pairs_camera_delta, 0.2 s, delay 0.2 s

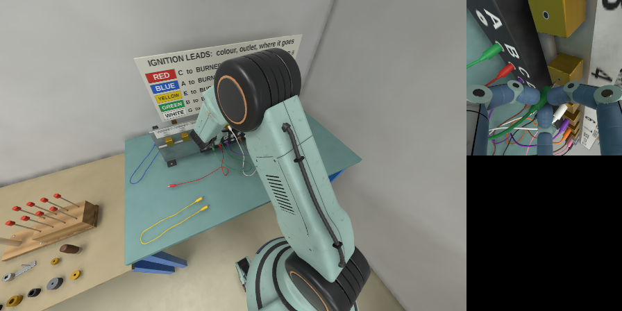R -84 -110 804, 9 -17 98, 46 -86 -19, 10, tips 0 -14 132, 11 6 132, -11 7 132. Base. Camera 1547, 0 -62 -78

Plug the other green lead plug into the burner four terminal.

position x=-3 y=-6 z=+5 grip=-10 thumb thumb_x=+0 thumb_y=+6 thumb_z=-4 index index_x=-1 index_y=-1 index_z=+0 middle middle_x=+6 middle_y=-8 middle_z=-6 | base forward=+0 left=+0 turn_left=+0.0
